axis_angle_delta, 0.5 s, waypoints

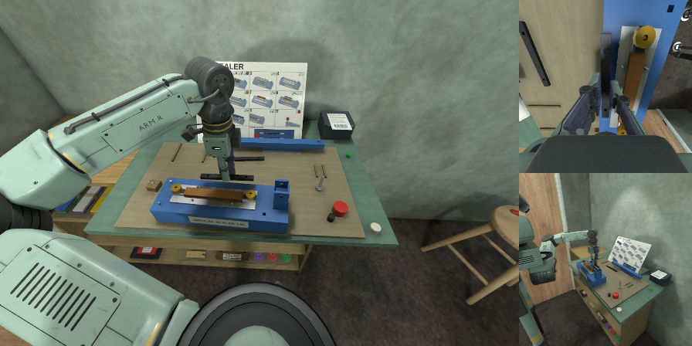R 617 74 123, 1 0 -100, -100 9 -1, 14. Base. Camera 236 -3 520, 69 -2 -73, -4 -100 0

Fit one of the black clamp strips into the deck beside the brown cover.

position: -2.4 3.1 -0.7; rotation: 0.01 0.16 -0.99 3.0; gripper: 1.0
base: 0.0 0.0 0.0
